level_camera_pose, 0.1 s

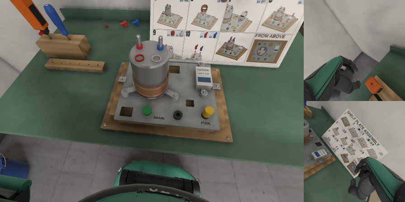R 375 121 211, 0 100 1, -21 -1 98, 10, tips 18 29 107, 17 65 108, 6 44 74, -10 40 66, -22 39 59. L -474 115 484, 2 100 5, 92 0 -39, 29, tips 15 -25 124, 24 -69 126, 6 -69 125, -10 -41 66, -22 -39 60. Base. Head 8 48. Camera 398, -3 87 50, 100 3 0
R594530303500600501479499598010t500500500i500500500m500500500r500500500l500500500 L381529371502600505592500461029t500500500i500500500m500500500r500500500l500500500 B500500500 E500500

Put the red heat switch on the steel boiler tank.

R594530303500600501479499598011i500499500l501501499 L382529371502600505592500461029 B512509459
